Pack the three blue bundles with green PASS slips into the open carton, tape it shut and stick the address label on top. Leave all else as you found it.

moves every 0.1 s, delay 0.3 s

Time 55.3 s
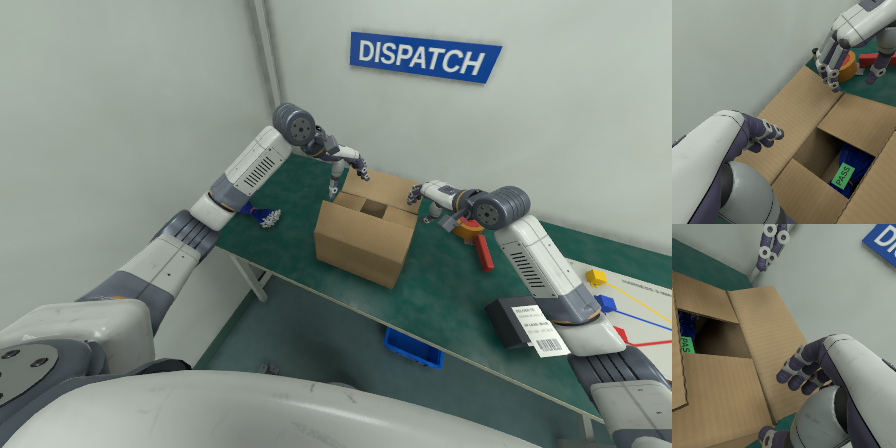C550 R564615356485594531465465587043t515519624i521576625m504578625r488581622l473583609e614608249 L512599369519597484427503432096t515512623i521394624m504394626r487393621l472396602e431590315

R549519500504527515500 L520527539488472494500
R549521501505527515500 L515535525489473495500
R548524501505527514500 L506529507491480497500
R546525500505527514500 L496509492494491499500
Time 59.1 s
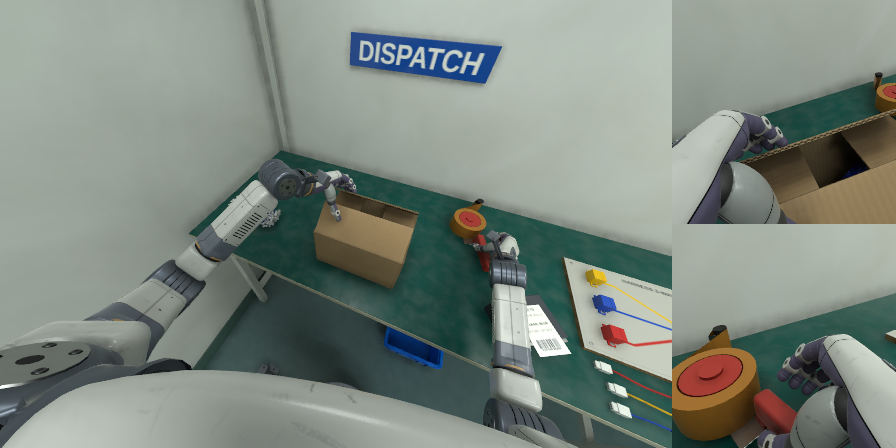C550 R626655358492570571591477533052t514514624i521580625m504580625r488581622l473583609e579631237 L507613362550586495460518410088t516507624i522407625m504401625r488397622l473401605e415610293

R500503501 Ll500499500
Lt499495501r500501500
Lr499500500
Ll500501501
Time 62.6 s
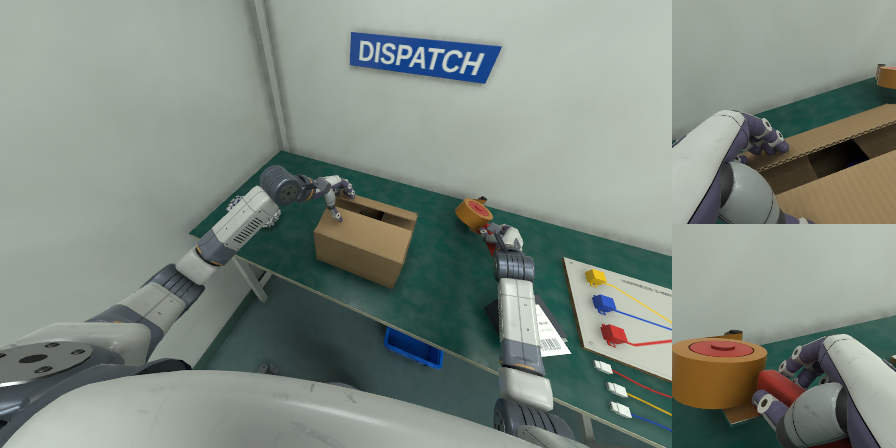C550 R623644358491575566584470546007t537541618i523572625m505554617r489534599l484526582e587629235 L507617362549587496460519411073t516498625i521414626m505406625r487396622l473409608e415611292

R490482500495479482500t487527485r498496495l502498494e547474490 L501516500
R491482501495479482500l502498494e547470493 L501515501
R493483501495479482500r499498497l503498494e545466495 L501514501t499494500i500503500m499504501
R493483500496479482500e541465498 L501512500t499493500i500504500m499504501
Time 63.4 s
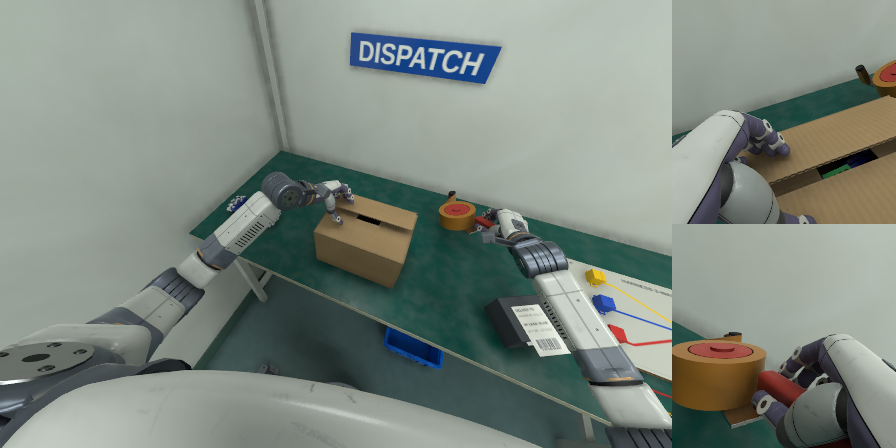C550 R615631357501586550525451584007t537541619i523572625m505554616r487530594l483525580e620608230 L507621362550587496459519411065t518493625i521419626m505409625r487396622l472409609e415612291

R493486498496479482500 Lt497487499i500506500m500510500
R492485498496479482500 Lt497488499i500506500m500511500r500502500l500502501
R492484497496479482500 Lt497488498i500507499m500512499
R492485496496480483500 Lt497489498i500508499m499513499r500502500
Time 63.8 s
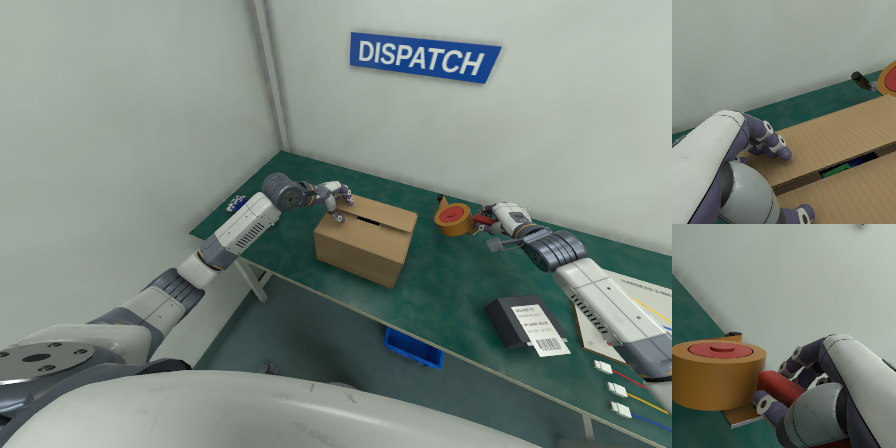C550 R612627355510588546490455589007t537541619i523572625m505554616r487530594l483525580e630593232 L507621362550587496460519410050t519483624i521425625m504411625r487397622l473410609e415612290

R491486494496480483500 Lt498490498i500507499m499513499r500502500l500499500
R489485494496479483500 Lt498491498i500506499m499512499r500502500
R487484493496478483500 Lt499491498i500504499m500511499r500502500
R486484492496479483500 Lt499492498i500503499m500510499r500503500
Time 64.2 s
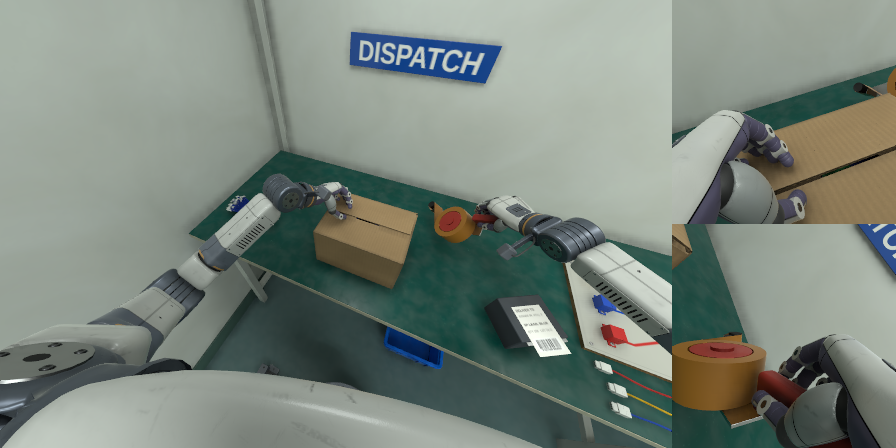C550 R610621354519587545456467584007t537541619i523572625m505554616r487530594l483525580e636580234 L507622362550587496460519410027t518469622i521435624m504421625r487400622l473412610e415613290

R486485491496479483500 Lt499493498m500508499
R484485490496479483500 Lt499501501i500498501m500504500
R483483489496478483500 Lt498507503i500495502m500501501r500501500
R481483488496478483500 Lt498511504i500494502m500500501l500498499
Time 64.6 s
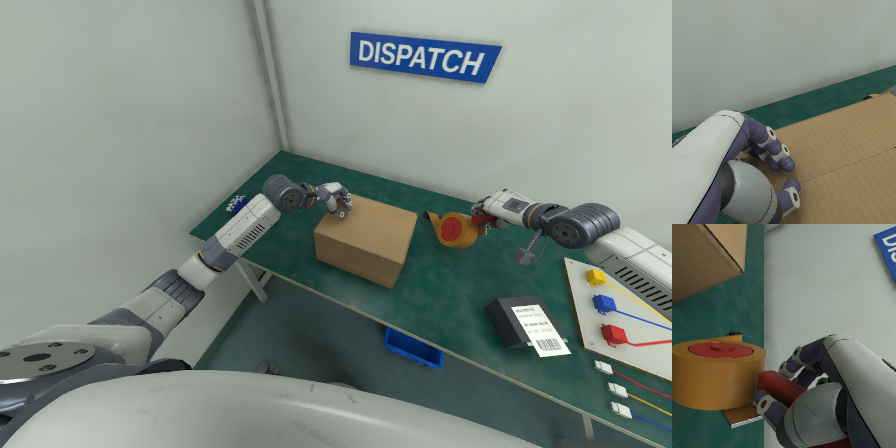C550 R605616351527584546429485568007t537541618i523572625m505554617r487530594l483525580e638573236 L507622362550587496460519410010t518459619i521439623m505430624r487403622l473412609e415613289

R480481488495478484500 Lt498513504i500495501m499499501
R478481487495478484500 Lt498512503i500496501
R476479486495478484500 Lt498510502i500497500m499498501l499497499
R473479484495478484500 Lt498509502i500498500
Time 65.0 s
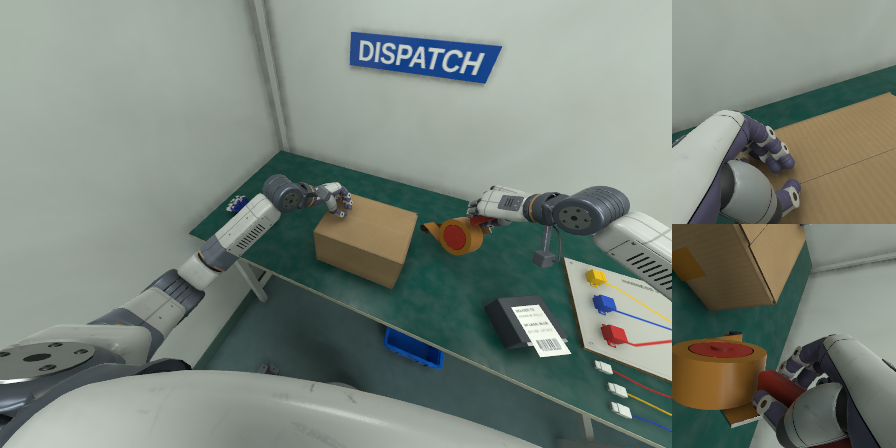C550 R598609346532580550411507545007t537541618i523572625m505554617r487530594l483525580e638570239 L507622362550587496460519410018t517464622i521433625m505430624r487403622l473413610e415613290

R470475483495477485500 Lt498510502i500498500
R467472482495477486500
R466471482495478487500
R468472484496481489500 Lt498509502
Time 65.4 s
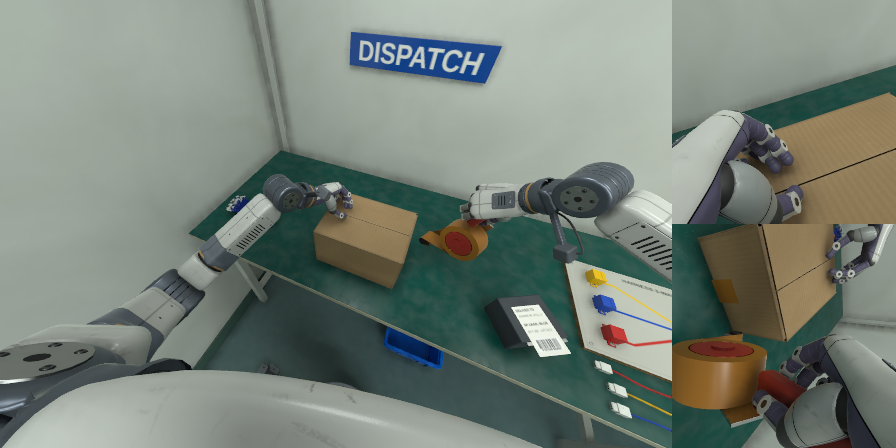C550 R589601340533576556406530515007t537541618i523572625m505554617r487530594l483525580e638567245 L507622362550587496460519410023t517468622i521430625m504430624r487403622l473412610e415613290

R476478489497487493500
R487487495498494497500 Li500499500
hold
R500500500500500500500
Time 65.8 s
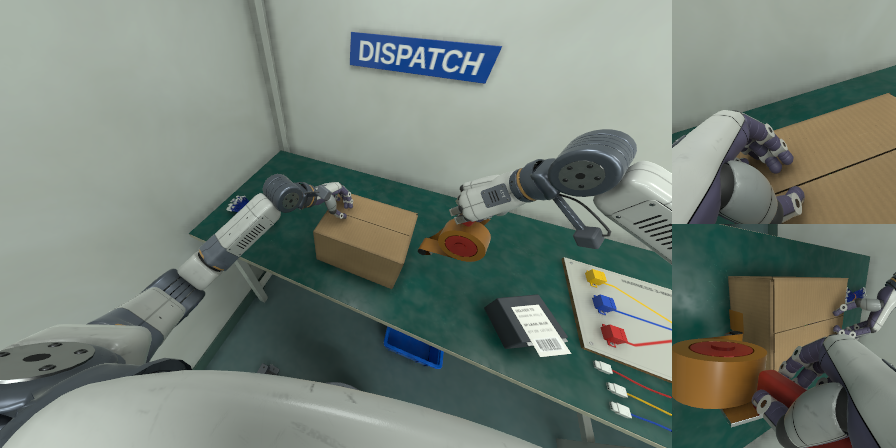C550 R577591334529574560411544490007t537541618i523572625m505554617r487530594l483525580e635564253 L507622362550587496460519410025t517469623i521429625m504430625r487403622l473412610e415613290

Lm500498501
hold
R499499501499500500500
R495500503498497500500 Lt498508501
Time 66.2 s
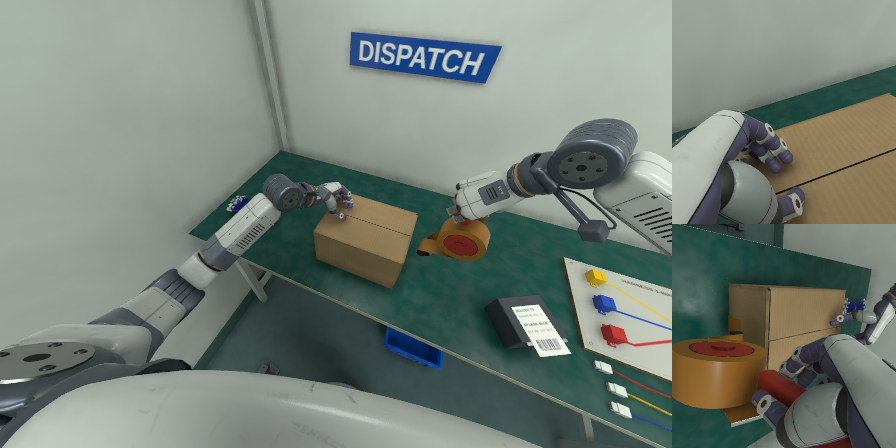C550 R576590334529574560411544488007t537541618i523572625m505554617r487530594l483525580e635564254 L507622362550587496460519410026t517470623i521428625m504430625r487403622l473412609e415613290

R491501505498495499500
R488502507498493499500
R487501507498493499500
R487500507498493500500
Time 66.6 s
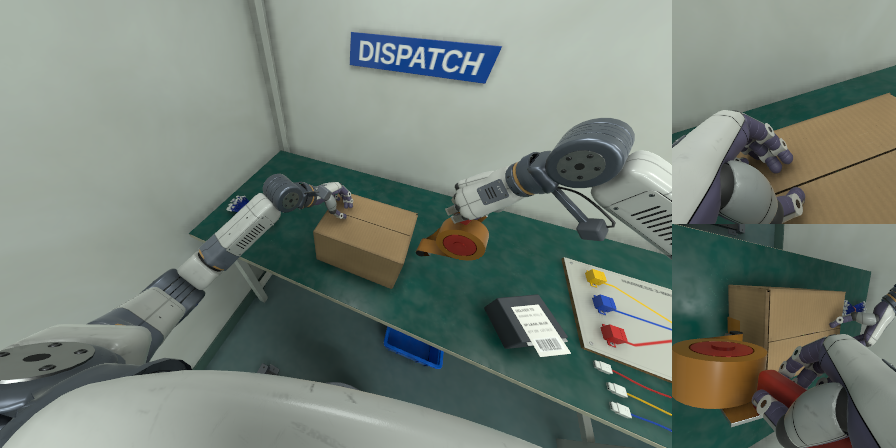C550 R574590334527575560412544485007t537541618i523572625m505554617r487530594l483525580e634564256 L507622362550587496460519410026t517470623i521428625m504430625r487403622l473412609e415613290

R485499507498493500500
R485499508
R484499508499498500500
R485499507
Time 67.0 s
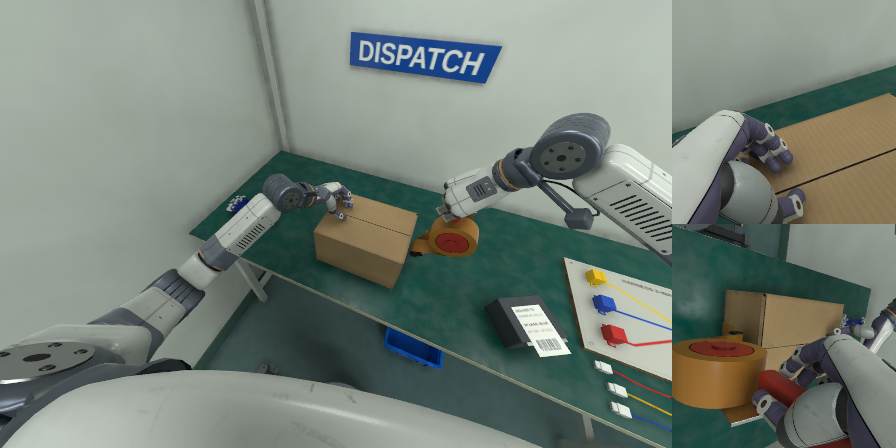C550 R569591337522576561414544476007t537541618i523572625m505554617r487530594l483525580e631565261 L507622362550587496460519410027t517471623i521428625m504430625r487403622l473412609e415613290

R487499506t491527485r499497496
R490499504t489528485m500494496r499496494
Rt487528485i499485496m500493495r499496493
Rt485528485m500493495r499496494
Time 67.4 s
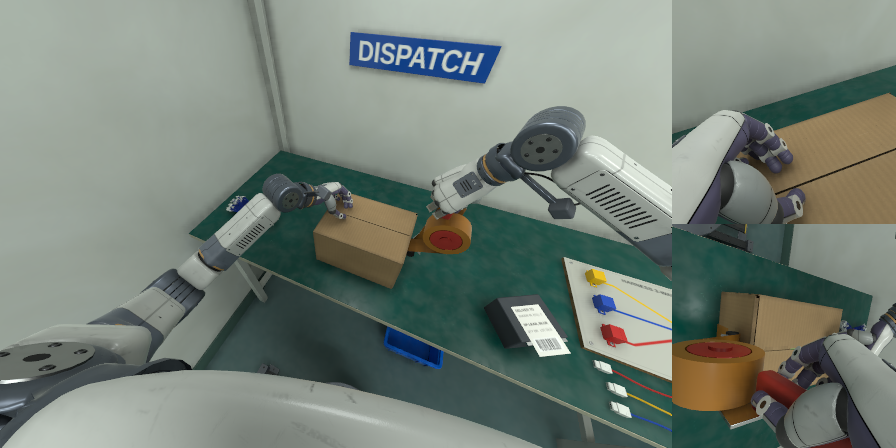C550 R564591339523577559415546473007t538540618i524570625m505552616r487530594l483525579e627565267 L507622362550587496460519410027t517471623i521428625m504430625r487403622l473412609e415613290

Rr499497494
Rr499497495
R497494501
R497485501e503493498
R497478501
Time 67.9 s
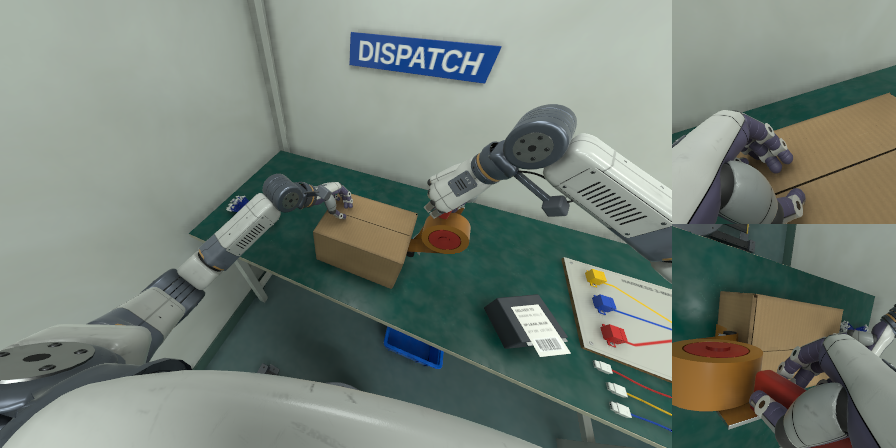C550 R564591340523577559415546473006t539539618i525569625m507552616r486527591l483524579e627565268 L507622362550587496460519410027t517471623i521428625m504430625r487403622l473412609e415613290

R497477501
R497478501
R497480502
R494480503500500501500
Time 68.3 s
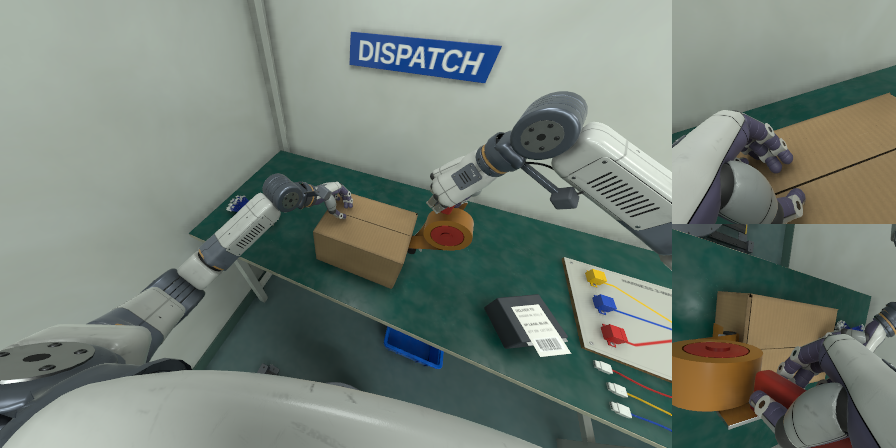C550 R564585340523577559415546473006t539539618i525569625m507552616r486527591l483524579e627562269 L507622362550587496460519410027t517471623i521428625m504430625r487403622l473412609e415613290

R488480505499500497500
R481483508497500493500
R477490510495501490500
R475496512494501488500t488527486
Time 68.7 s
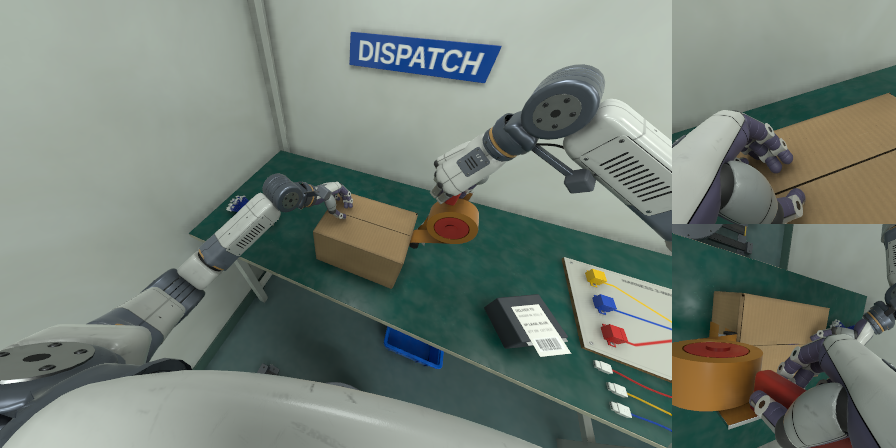C550 R562578340525577559417548472006t539539618i525569625m507552616r486527590l483524578e624558273 L507622362550587496460519410027t517471623i521428625m504430625r487403622l473412609e415613290

R473499512494500487500t486527486
R471501513494500486500t485526486
R468504514493500485500e455481533
R465506516493500485500l503500498e454475529
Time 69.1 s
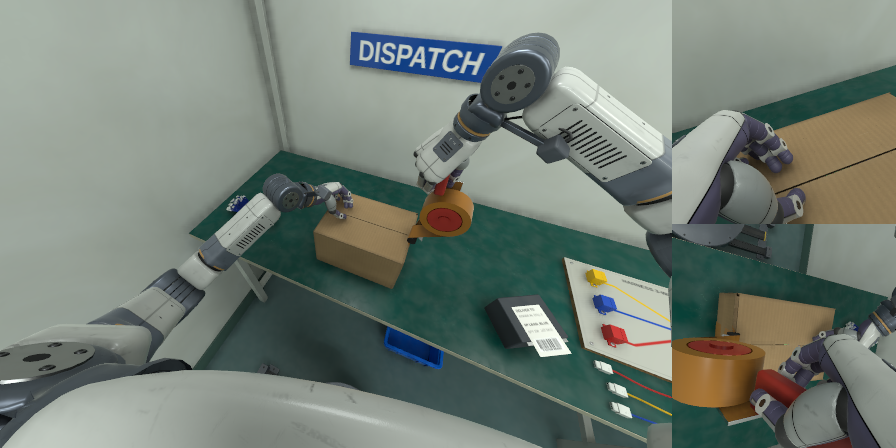C550 R554575344537576553425558469005t539541618i524570625m507552616r486526590l484524577e613552286 L507622362550587496460519410027t517471623i521428625m504430625r487403622l473412609e415613290

R464507516494500486500e453474525
R463507516495500489500e455475519
R462508517497500493500e454483517
R463507518498500495500e455490514
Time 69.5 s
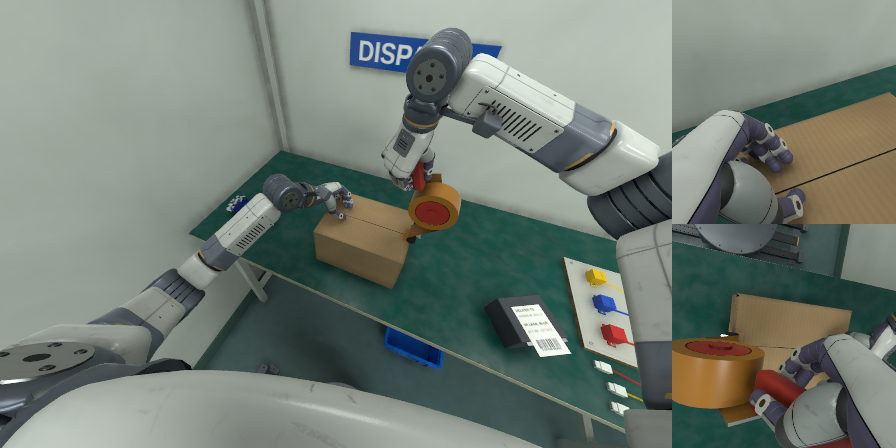C550 R542577349553571546439570463006t539540618i524570625m507552616r486526590l483524577e595544297 L507622362550587496460518410027t517471623i521428625m504429625r487403622l473412609e415613290

R466506517499500497500e459496511
R468505516499500498500 L500500500
R471504515 L500491500
R471503514500499500500 L500484490508498503500m500499500
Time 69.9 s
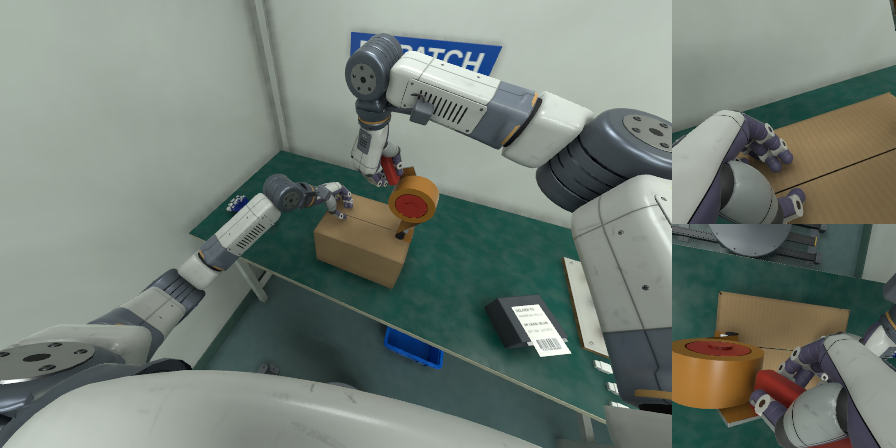C550 R528579355560567543446574459006t539540618i524570625m507552616r486526590l483523577e576538303 L507622362550587496460519410027t517471623i521428625m504429625r487403622l473412609e415613290

R472503513e468494502 L500482471522494507500t499504501r500522500l499513500
R472503512501500500500e466492500 L498486454532491510500
R472502512501500501500e465495499 L496489447533491510500
R477502511e470500499 L494494453525493508500r500506499l500502499
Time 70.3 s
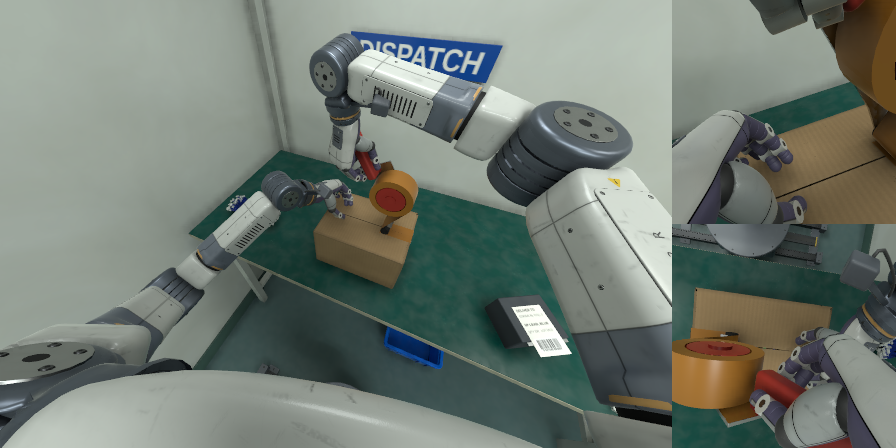C550 R517579360562566541449575458006t539540618i524569625m507552616r486526589l483523577e561537305 L507618358545589507461526412035t515478624i521428625m504428625r487409622l473414610e414614287

R487502508 L493503465
L492512477504499502500
L493521487
L496521491
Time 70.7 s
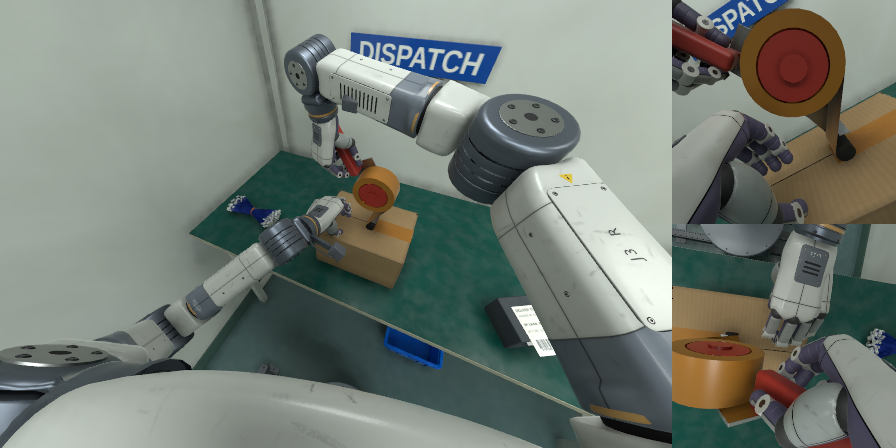C550 R509579364563566541449575458006t539540618i524569625m507552616r486526589l483523577e549536305 L505615341534585541465551421036t515479625i521428625m504428625r487426621l473425609e412622270

L498514496
hold
hold
hold
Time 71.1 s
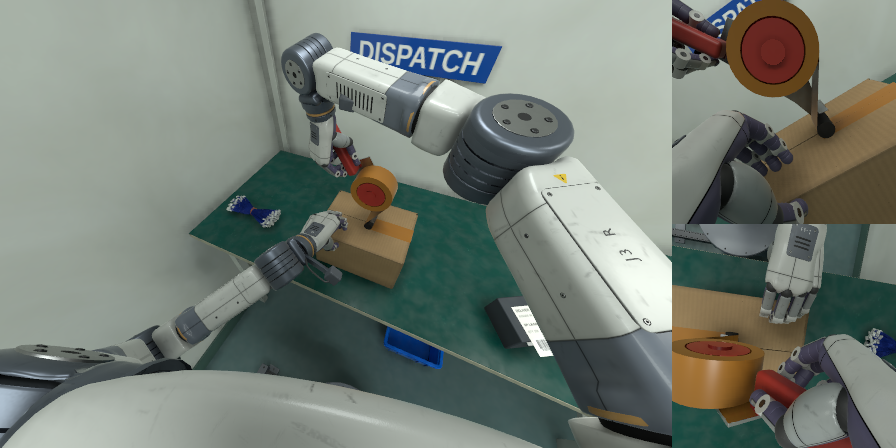C550 R508579364563566541449575458006t539540618i524569625m507552616r486526589l483523577e548536305 L502622337533585541465551422036t515479625i521428625m504428625r487426621l473425609e408623263

hold
hold
L500500501
L500500502
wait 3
R502502502 L501500500
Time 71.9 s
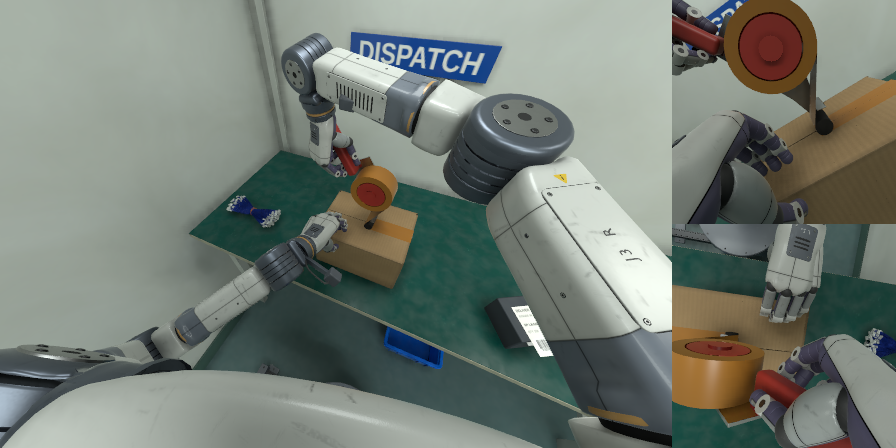C550 R508579364563566541449575458006t539540618i524569625m507552616r486526589l483523577e548536305 L502622337533585541465551422036t515479625i521428625m504428625r487426621l473425609e408623263

R505502501 L504500500 B500502502
R509502500501501501500 L507501499500501500500 B500503504
R512502499501502501500 L510501498500502500500 B501504507
R516502498501502501500 L514501498 B502505509
R521502497501502502500 L518500497500502500500 B502507512
R525502496501503502500 L521500496500503500500 B502509514
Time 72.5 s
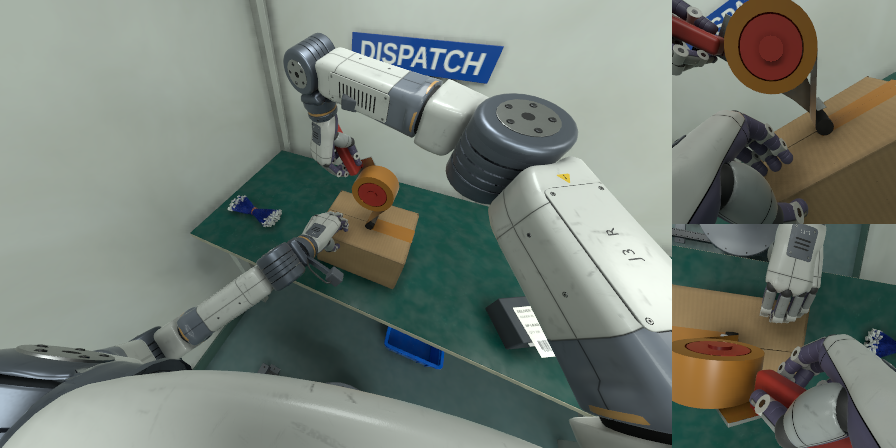C550 R510579364563566541449575458006t539540618i524570625m507552616r486526589l483523577e550536305 L504622337534585540464551422036t515479625i521428625m504428625r487426621l473425609e409624264

R528502494501504501500 L523500494500504500500 B503510515
R530502493501504501500 L526500493500504500500 B503511517
R534502492501504501500e541499495 L528501492500504500500 B503512519
R536501490501504501500e542499493 L531500490500504499500 B504513521
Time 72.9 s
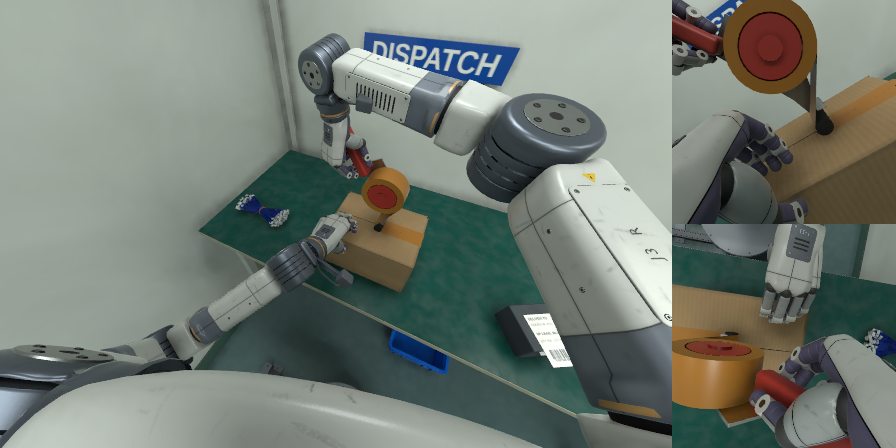C550 R518579362564566539447575460006t539540618i524569625m507552616r486526589l483523577e559536306 L511622336535585539462551423036t515479625i521428625m504428625r487426621l473425609e415626265

R538501488502505502500e545500491 L532500489500505499500 B505513522
R540502487501505502500e545501489 L533500488500505500500 B505514523
R541502486501506501500e544500487 L534500487500505500500 B505514524
R541502484501505501500 L534500486500505500500 B505514524
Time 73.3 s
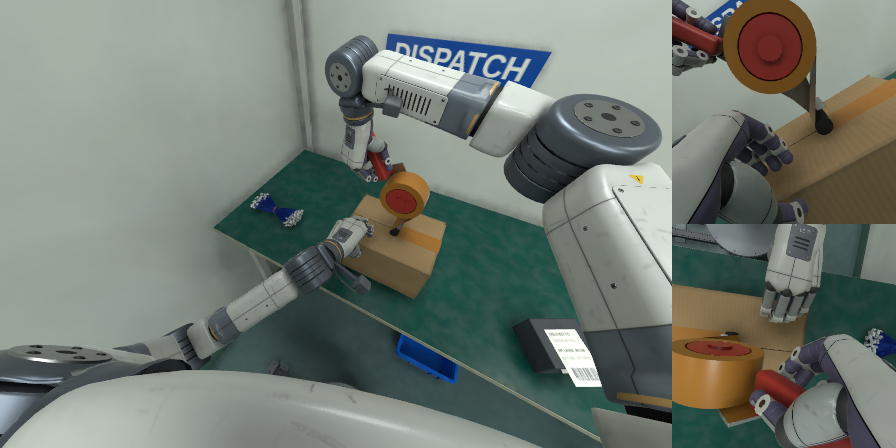C550 R530580358566566535445575463006t539540618i524570625m507552616r486526589l483523577e573535305 L522622332537585538458552425036t515479625i521428625m504428625r487426621l473425609e424629267

R540502483501505501500 L534500485500506500500 B506514525
R541502481501505501500 L535501483500506500500e524502504 B506515525
R540502481501506501500 L534501483500505500500 B506515525
R538502480501506501500 L531500483500505500500 B507514524
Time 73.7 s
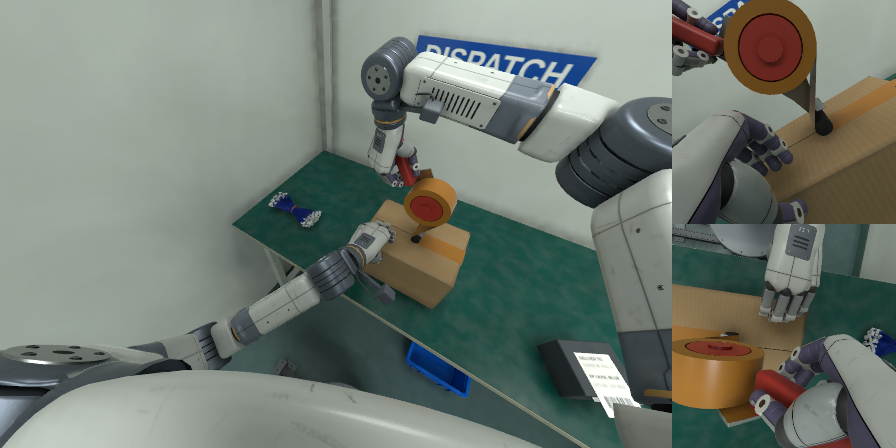C550 R546579352569566531443575467006t539540618i524570625m507552616r486526589l483523577e588535300 L536621327540585535453552428036t515479625i521428625m504428625r487426621l473425609e434630268

R537502479501505501500 L531499482500505500500 B507513523
R536502480501505501500e534501477 L530500482500505500500 B506513522
R534502480501505501500e532500476 L528500482500504500500 B506512521
R532502480501505501500 L526500482500504500500 B506511520
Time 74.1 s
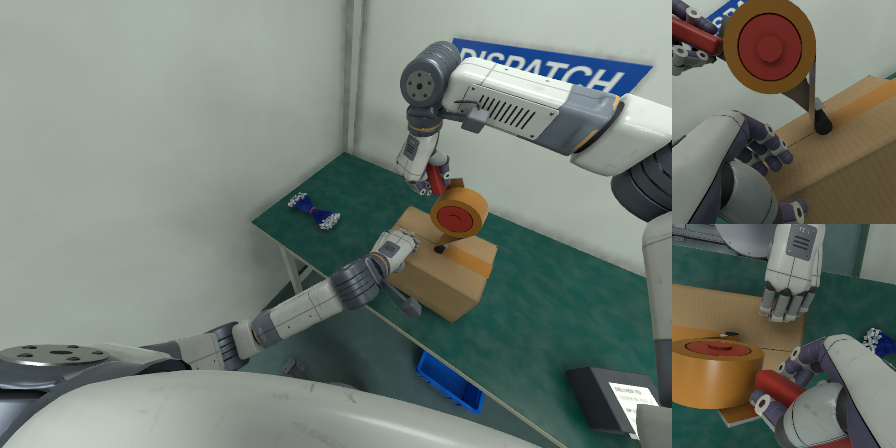C550 R560579345571566526441575471006t539540618i524569625m507552616r486526589l483523577e602536293 L549621320542585532448552432036t515479625i521428625m504428625r487426621l473425609e444631269

R528502482501504501500 L524500484500504500500 B506510519
R525502483501504501500 L521501486500504500500 B506509517
R523502484501503501500 L518501487500504500500 B505508515
R519502486501503501500 L515500489 B504507512
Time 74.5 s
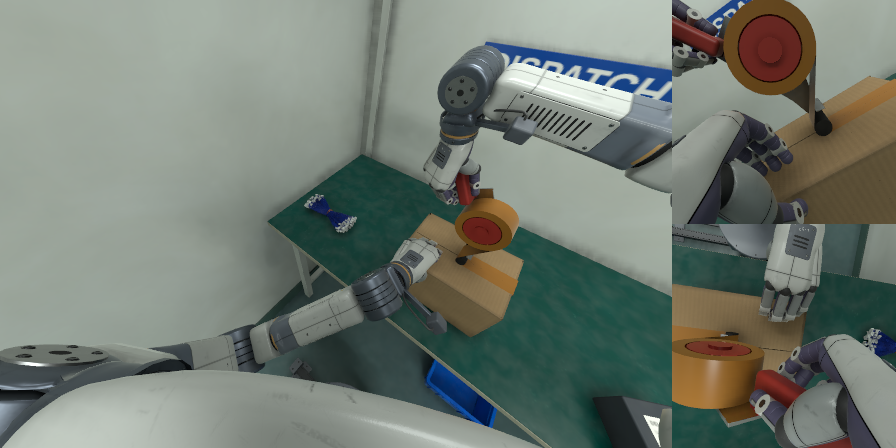C550 R572579337572566521439575475006t539540618i524569625m507552616r486526589l483523577e613536285 L559621313544585530444552435036t515479625i521428625m504428625r487426621l473425609e452631268

R516502488 L512500490500502500500 B503505510
R513502491502502501500 L510500492 B503504508
R509502493 L507501494500501500500 B502503506
R506502496501501501500 L504500497500501500500
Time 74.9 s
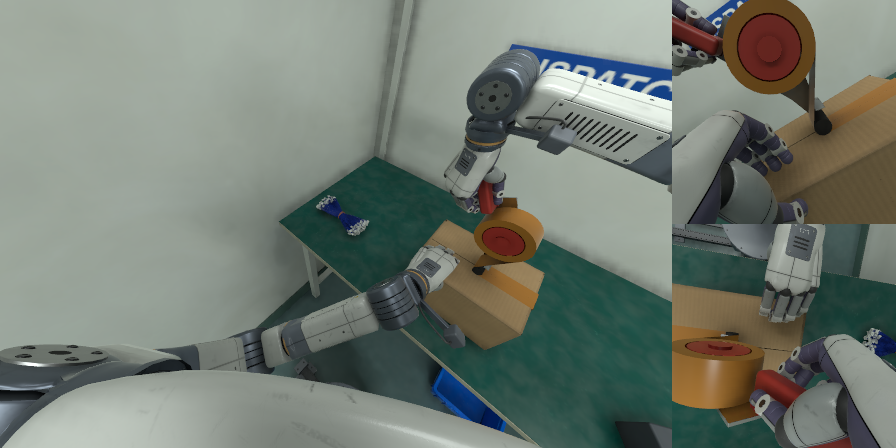C550 R580579331573566518438575477006t539540618i524569625m507552616r486526589l483523577e619537279 L566621308545585528441552438036t515479625i521428625m504428625r487426621l473425609e457631266

hold
L501500500
hold
hold
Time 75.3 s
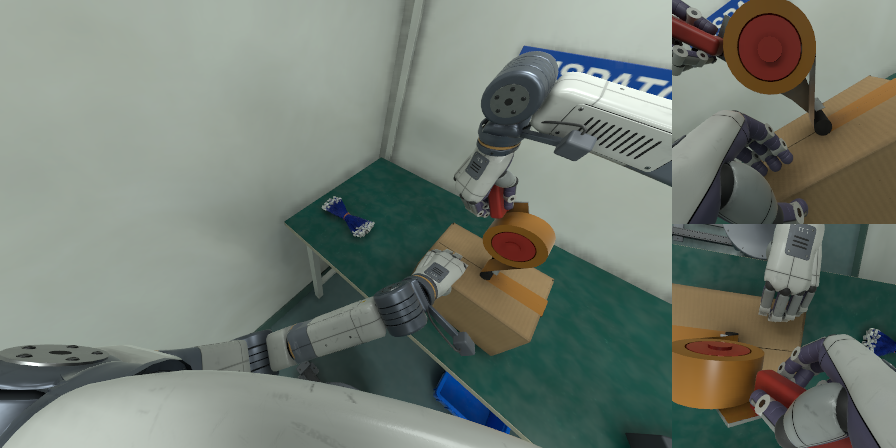C550 R583579329573566517437575478006t539540618i524570625m507552616r486526589l483523577e622537276 L568621306546585527440552439036t515479625i521428625m504428625r487426621l473425609e458631266

hold
R497502503499500500500 L500502500
R493504507499500499500e493495507 L501505500
R485505513499500499500e486490513 L500508500
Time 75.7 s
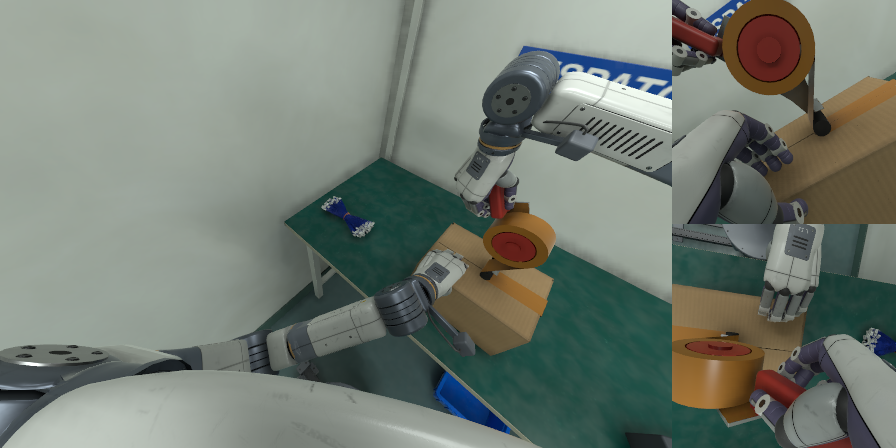C550 R583579329573566518437575479006t539540618i524569625m507552616r486526589l483523577e621537276 L568622306546585527440552439036t515479625i521428625m504428625r487426621l473425609e458631266

R479504519500500499500e480490518 L500509500
R473504526499500498500e472495525 L500508500
R469505530498500498500e464498530 L500508500
R468506532498500497500e458493530 L500506501
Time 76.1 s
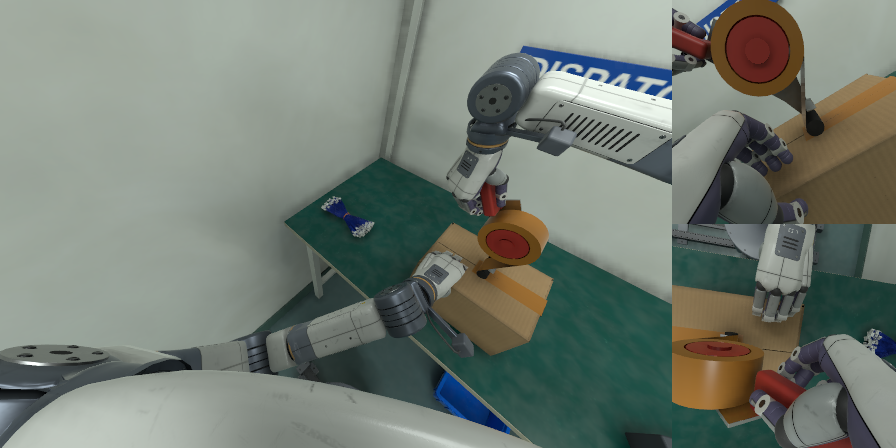C550 R578580333574565516439576476006t539540618i524569625m507552616r486526589l483523577e616534282 L568624306545585527440552439036t515479625i521428625m504428625r487426621l473425609e457631265

R467506533498500497500e455490527 L500505500
R467506533498500496500e450495527
R466507534496500496500e445503527
R468508533496500496500e445508523
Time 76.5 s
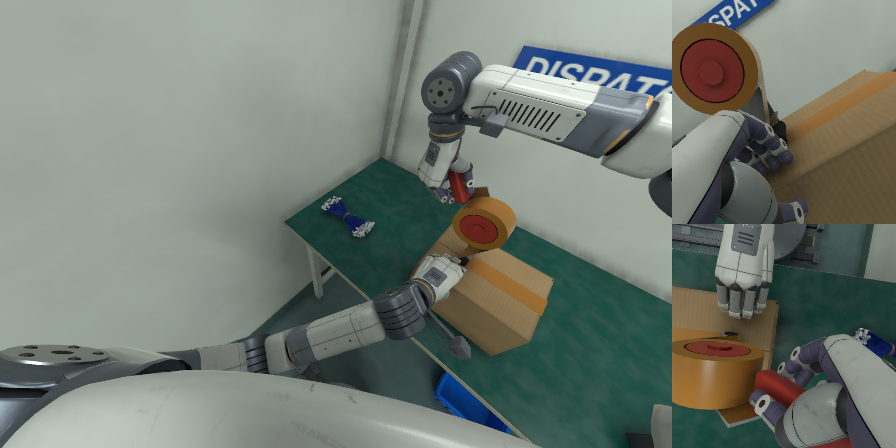C550 R566582345578562512443577473006t539540618i524569625m507552616r486526589l483523577e599532293 L569626306546585527440552439037t515479625i521428625m504427625r487426621l473425609e457632264

R472507530497499496500e448508518
R478505523498499497500
R483504518499499498500
R491507511499500499500
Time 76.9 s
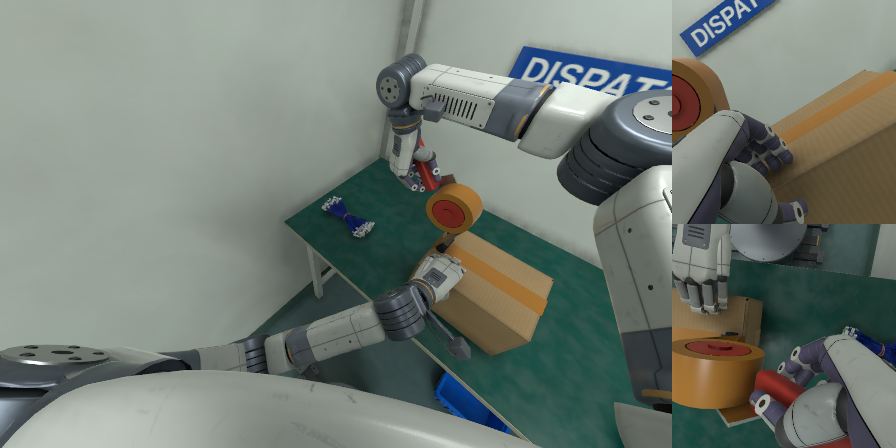C550 R554584357582557508448579468006t539540618i524569625m507552616r486526589l483523577e578534302 L569626306546584528440552439037t515479625i521428625m504427625r487426621l473425609e457632264

R497509504499500498500t488524487
R503508499499500498500t485525487 Lm500502501
R505505497499500498500
R507503496498500498500t485524487
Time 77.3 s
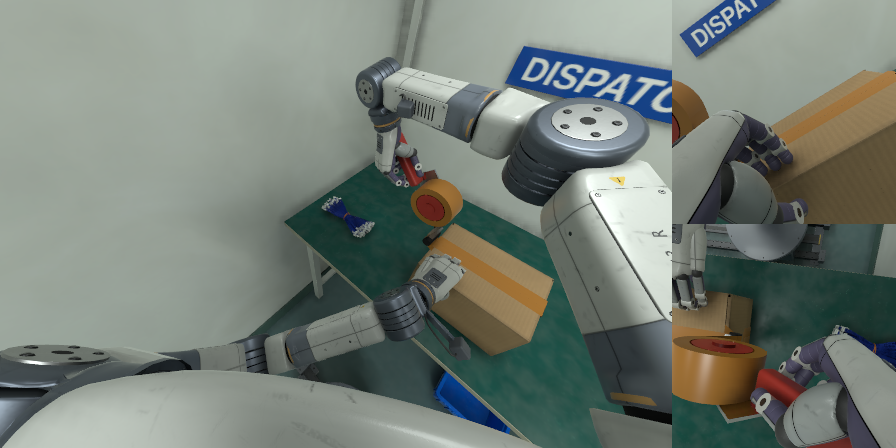C550 R549587361583556507450579466005t539542617i523571625m507552616r486526589l484523577e568537305 L569626305546584528440552439037t515479625i521428625m504427625r487426621l473425609e457632264

R507503495497500498500
R507503495497500498500t485523488 Lm499501500
R507502495497500497500
Rt488521489l502500499
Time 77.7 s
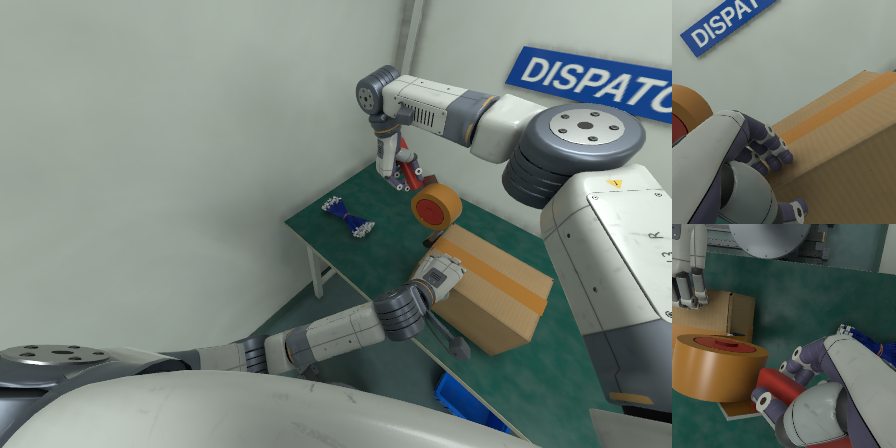C550 R551589360583555508451580466004t539543617i522572625m507552616r486526589l484523576e570538304 L569626305546584528440553439037t515479625i521428625m504427626r487426621l473425609e457632264

Rt485521489
Rt485520490
Rl501500499
Rl502499497
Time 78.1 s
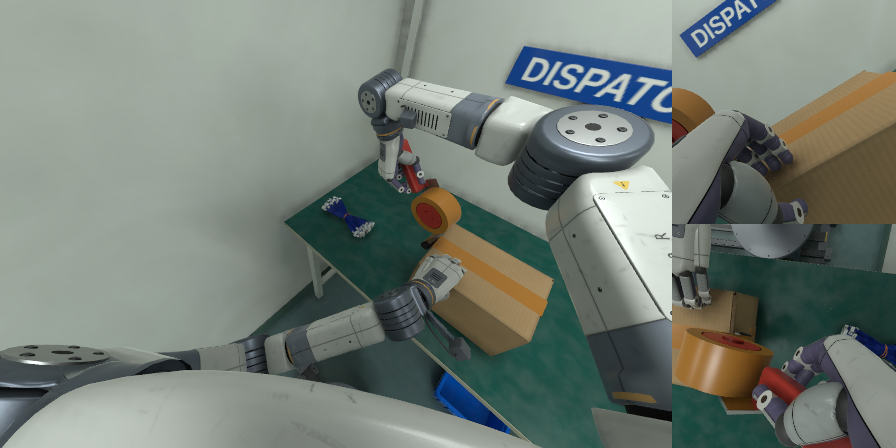C550 R552590360583555508451580466002t539545616i521573625m507552616r486525588l485523575e571538304 L569626305546584528440553439037t515479625i521428625m504427625r487426621l473425609e457632264

R502503500495499497500t484519490l502499495
R499510504491496496500 Lm500502501
R498515505488494497500
R500515503489493499500e482518503
R503513500491492501500t487519490l502499496e495515501 L500504501m500502500
R505513498492492502500t484519490l502499494 Le500500501
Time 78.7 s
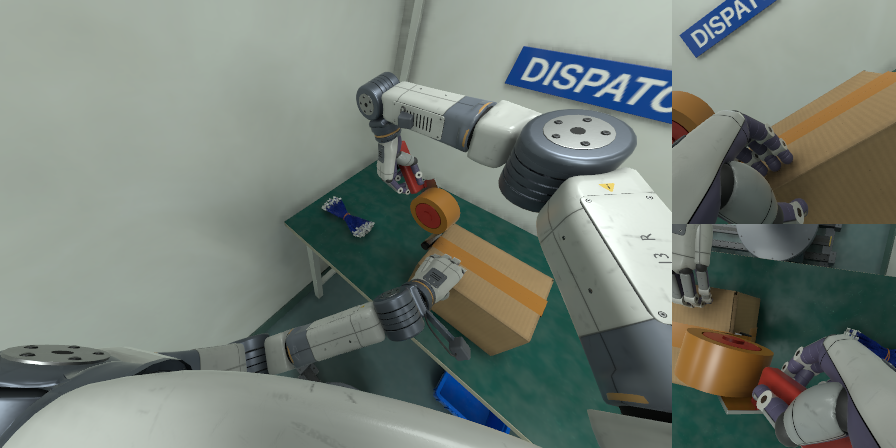C550 R551593361583554508453578459002t539545616i521572625m506551616r486525587l485522572e566541305 L569626305546584528440553439037t515479625i521428625m504427626r487426621l473425609e457632264

R504512498494494501500
R503511498495497499500l503499494
R505504497498499499500
R508497494500500501500e515491496
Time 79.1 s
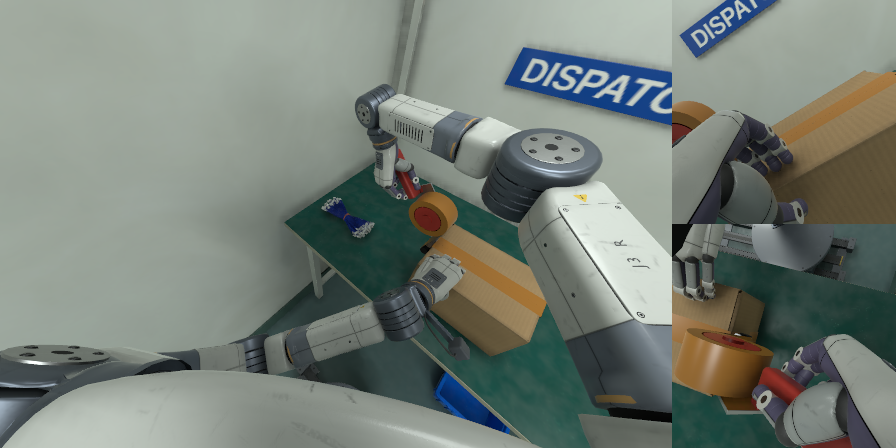C550 R551598362580559512454572449002t539545616i521572625m506551616r486525586l485522570e566546306 L569626306546584528440553439036t515479625i521428625m504427625r487426621l473425609e457632264

R513490489504500504500e533483493
R517486485507500507500
R518485483508501509500
R518487483507501508500
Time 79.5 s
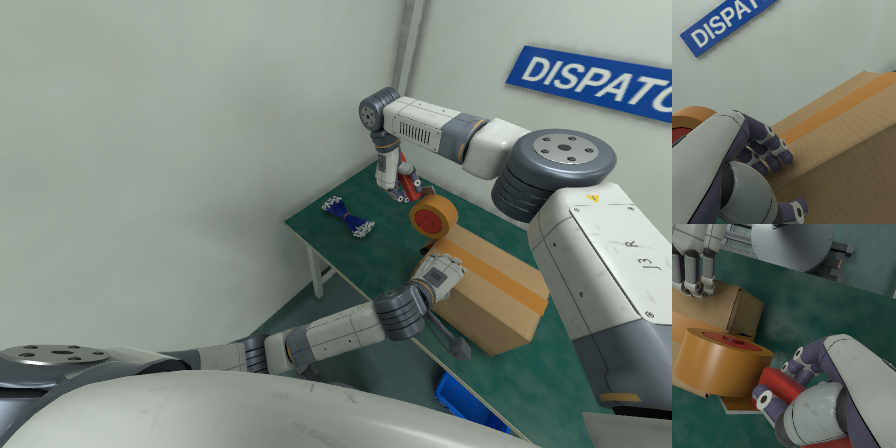C550 R552598360577562515452572450002t539545616i521572625m506551616r486525586l485521568e573543304 L569625305546584528440553439037t515479625i521428625m504427625r487426621l473425609e457632264

R512489489505500506500
R503490498502500503500
R495488506500501500500 Lm500502500
R490484511499501499500
